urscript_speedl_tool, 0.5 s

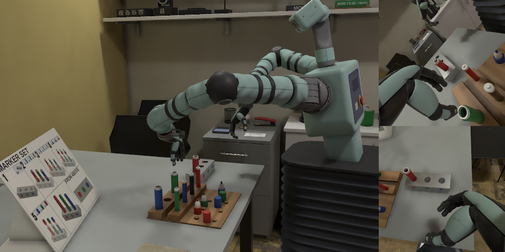R 196 438 1649, 10 64 -76, -64 63 45, 44, tips 13 11 104, 20 68 105, 6 67 105. L -58 472 1412, 0 100 0, -36 0 -93, 38, tips 12 -13 104, 20 -65 106, 5 -65 106. Base. Camera 610, -1 24 97, 100 3 0

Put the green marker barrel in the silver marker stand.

speedl(in_tool([0.000, 0.000, 0.000, 0.00, 0.00, 0.00]), a=5) # right
rq_move(117) # right
set_thumb([0.000, 0.000, 0.000]) # right
set_index([0.000, 0.000, 0.000]) # right
set_middle([0.000, 0.000, 0.000]) # right
speedl(in_tool([-0.002, 0.045, 0.007, 0.01, 0.00, 0.01]), a=5) # left
rq_move(133) # left
set_thumb([0.000, 0.000, 0.000]) # left
set_index([0.000, 0.000, 0.000]) # left
set_middle([0.000, 0.000, 0.000]) # left
set_base([0.000, 0.000, 0.000])
